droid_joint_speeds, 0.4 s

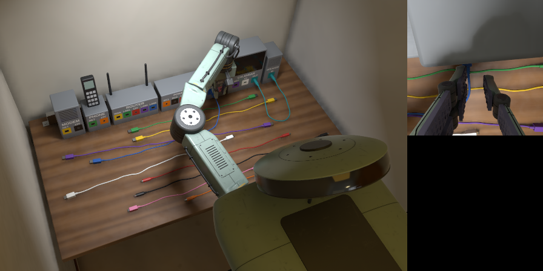R joints -20 102 91 69 -100 -91 -43, 844 -161 888, 5 -1 -100, -10 -100 0, 22. Torso joints 618. Base. Camera -181 417 2123, 54 -28 -79, -39 -92 6

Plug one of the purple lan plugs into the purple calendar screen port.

[-0.10, 0.04, -0.12, 0.45, -0.02, 0.07, 0.66, 0.63, 0.001, 0.000, 0.000, 0.000]
